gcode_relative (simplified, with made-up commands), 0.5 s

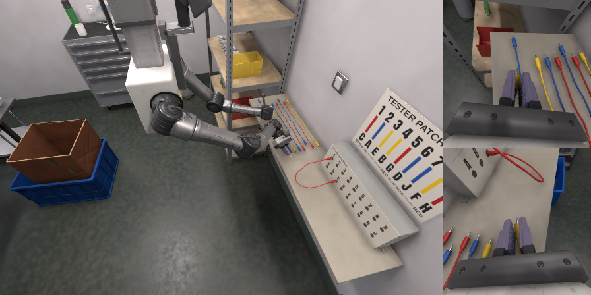R 636 -193 59, 35 -81 -47, -92 -40 -1, 11. L 609 216 57, 18 86 -47, 98 -20 0, 11. Base. Camera 162 -858 1004, 9 63 -77, 99 -17 -3

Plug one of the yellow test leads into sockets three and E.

T1 G91 G1 X-17.0 Y4.0 Z65.2 A0.0 B0.0 C26.4 S0.0
T2 G91 G1 X-18.5 Y-51.6 Z67.2 A0.3 B-0.1 C-22.8 S0.0
